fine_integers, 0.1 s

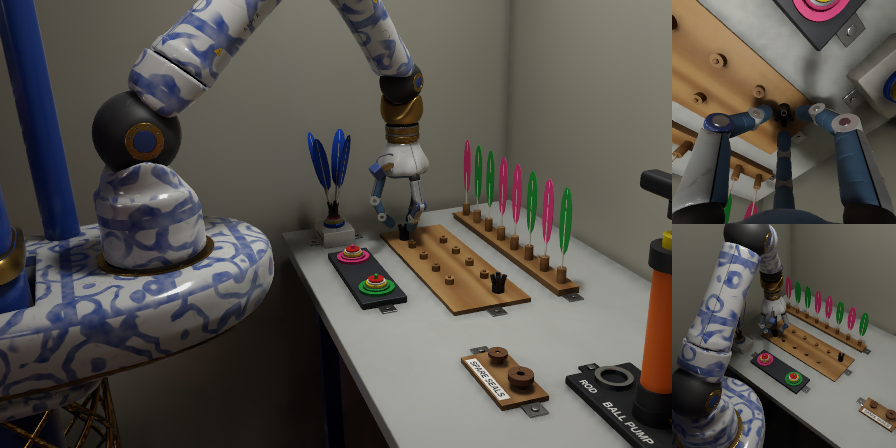R 514 129 46, -1 0 -100, -7 100 0, 31, tips 0 -24 147, 20 12 146, -20 12 147. Base. Camera -19 -911 475, 34 88 -35, 92 -38 -6
51394,12868,4574,1032,-31333,41,3137,0,-2387,14672,2026,1206,14635,-2045,1180,14693,0,0,0

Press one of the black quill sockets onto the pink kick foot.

51406,12877,3248,1032,-31359,32,3201,0,-2332,14665,2032,1220,14630,-2054,1196,14692,-11,-4,0
